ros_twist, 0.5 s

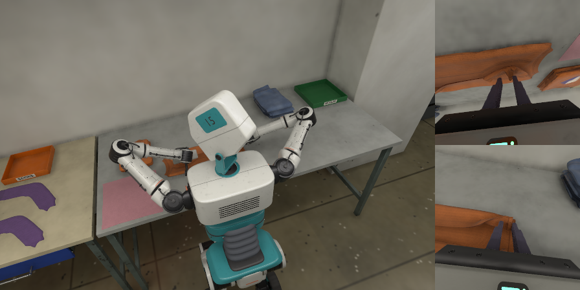R 536 -198 835, 73 1 -69, 1 -100 0, 25. L 476 143 857, 71 2 -70, -2 100 1, 30. Base. Camera -654 199 1936, 72 -17 -67, -29 -95 -8

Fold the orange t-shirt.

right_twist: {linear: {x: -0.071, y: -0.002, z: 0.021}, angular: {x: -0.01, y: 0.58, z: 0.00}}
right_gripper: {position: 0.030}
left_twist: {linear: {x: 0.005, y: 0.001, z: 0.043}, angular: {x: -0.01, y: 0.53, z: 0.00}}
left_gripper: {position: 0.024}
cmd_vel: {linear: {x: 0.000, y: 0.000}, angular: {z: 0.000}}
